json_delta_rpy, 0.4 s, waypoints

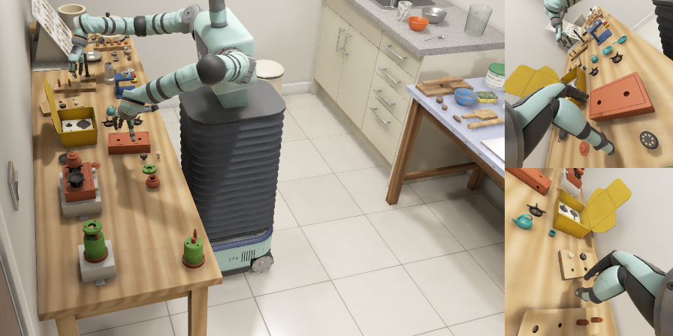R 570 -237 102, 0 0 -100, 64 77 0, 10, tips 13 24 105, 13 55 105, 6 37 62. L 451 251 105, -1 0 -100, -37 93 0, 81, tips 13 10 103, 18 -89 104, 3 -90 105. Base. Camera 630 1899 1164, -30 -75 -59, -94 33 7

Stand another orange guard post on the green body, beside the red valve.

{"right": {"position": {"x": 37.1, "y": -62.9, "z": -28.6}, "rotation": {"roll": -0.5, "pitch": 0.0, "yaw": 1.7}, "thumb": {"thumb_x": 0.1, "thumb_y": -0.1, "thumb_z": 0.0}, "index": {"index_x": -0.1, "index_y": 0.1, "index_z": 0.0}, "middle": {"middle_x": -0.1, "middle_y": 0.1, "middle_z": -0.7}}, "left": {"position": {"x": 0.0, "y": 0.1, "z": -0.1}}, "base": {"forward": 0.0, "left": -0.2, "turn_left": 0.0}}
